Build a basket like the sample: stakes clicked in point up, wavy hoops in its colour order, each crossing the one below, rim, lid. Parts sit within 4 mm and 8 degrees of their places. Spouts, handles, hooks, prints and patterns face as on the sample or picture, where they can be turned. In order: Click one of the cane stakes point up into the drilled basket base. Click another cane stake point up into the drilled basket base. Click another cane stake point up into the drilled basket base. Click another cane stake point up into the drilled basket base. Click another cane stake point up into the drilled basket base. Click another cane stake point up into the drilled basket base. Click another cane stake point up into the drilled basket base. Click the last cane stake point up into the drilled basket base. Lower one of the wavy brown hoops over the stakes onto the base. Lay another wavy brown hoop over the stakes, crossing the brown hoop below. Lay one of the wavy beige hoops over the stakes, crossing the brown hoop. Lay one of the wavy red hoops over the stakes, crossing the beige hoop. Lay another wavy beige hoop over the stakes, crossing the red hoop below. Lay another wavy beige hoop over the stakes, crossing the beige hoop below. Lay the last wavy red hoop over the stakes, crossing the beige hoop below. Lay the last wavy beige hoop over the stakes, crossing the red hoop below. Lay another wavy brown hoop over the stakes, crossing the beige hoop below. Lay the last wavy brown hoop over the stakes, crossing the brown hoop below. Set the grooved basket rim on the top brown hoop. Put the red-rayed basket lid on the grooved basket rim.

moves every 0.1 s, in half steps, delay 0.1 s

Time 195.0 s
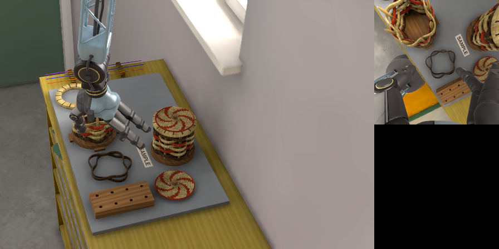C541 R457795572505598520599498484104t500434676i530625657m500562679r470624657e459616529

R517542468509464500500t500493500m500507500
R518544470511464499500t500497500
R515544472511466499500
R511542478509468500500
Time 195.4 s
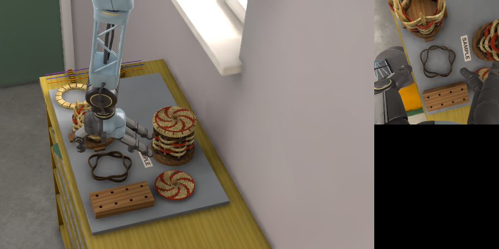C541 R460804565499596527599498512120t500427676i530625657m500570678r470624657e464628513

R509538486507472501500
R505522493
R503506496500496500500
hold
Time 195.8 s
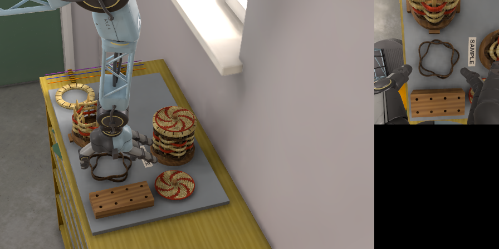C541 R462811562493595530596498528120t500427676i530625657m500570678r470624657e465635507

R498500501500500500500
hold
hold
hold
